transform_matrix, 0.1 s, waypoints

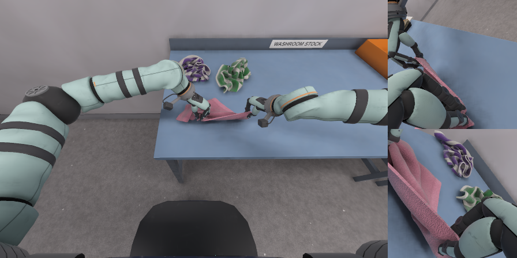R 503 -216 863, 8 3 -100, 94 32 8, 0, tips 11 32 105, 18 41 105, 3 43 105. L 495 -27 856, 0 0 -100, 12 99 0, 0, tips 13 -32 105, 18 -44 106, 4 -44 106. Base. Head 0 46. Camera 184 -1 1273, 52 0 -85, 0 -100 0
right matrix: -0.320 0.944 0.076 0.503 0.947 0.319 0.026 -0.216 0.001 0.080 -0.997 0.863; gripper: 0.000; thumb: 0.011 0.032 0.105; index: 0.018 0.041 0.105; middle: 0.003 0.043 0.105
left matrix: -0.993 0.116 0.003 0.495 0.116 0.993 0.000 -0.027 -0.003 0.001 -1.000 0.856; gripper: 0.000; thumb: 0.013 -0.032 0.105; index: 0.018 -0.044 0.106; middle: 0.004 -0.044 0.106
base: 0.000 0.000 0.000
head: -0.001 0.801

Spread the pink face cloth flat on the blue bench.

right matrix: -0.327 0.942 0.083 0.506 0.945 0.326 0.026 -0.220 -0.003 0.087 -0.996 0.891; thumb: 0.019 0.072 0.080; index: 0.014 0.014 0.088; middle: 0.005 0.029 0.097
left matrix: -0.993 0.121 -0.005 0.500 0.121 0.993 0.000 -0.027 0.005 0.000 -1.000 0.886; thumb: 0.019 -0.072 0.080; index: 0.015 -0.015 0.089; middle: 0.004 -0.030 0.097
